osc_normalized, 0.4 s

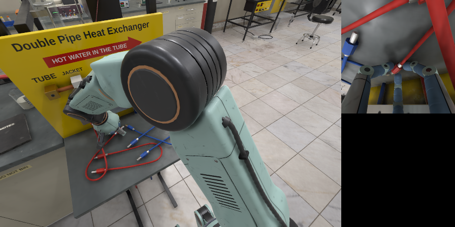R 506 158 937, 27 -24 -93, 86 49 13, 24, tips 0 -19 146, 17 11 145, -18 10 147. Base. Head -31 46. Camera 43 168 1463, 59 -36 -72, -52 -86 0

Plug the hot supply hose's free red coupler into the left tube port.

[-0.002, -0.002, -0.022, 0.000, 0.000, 0.000, 1.00, 0.000, 0.147, -0.094, -0.176, -0.102, -0.140, 0.188, -0.105, -0.158, 0.000, 0.000, 0.000, 0.000, 0.000]
